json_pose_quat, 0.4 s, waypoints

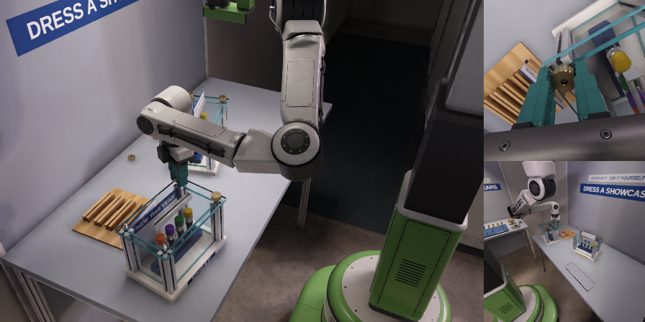R 541 252 183, 1 0 -100, -88 48 -1, 25. Base. Camera 37 965 906, 32 -72 -61, -91 -42 1
{"arm": {"position": [0.541, 0.252, 0.183], "rotation": [0.003, -0.511, 0.860, -0.004], "gripper": 0.025}, "base": [0.000, 0.000, 0.000]}

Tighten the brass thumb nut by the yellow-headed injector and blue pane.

{"arm": {"position": [0.540, 0.252, 0.183], "rotation": [0.005, -0.047, 0.999, -0.001], "gripper": 0.000}}
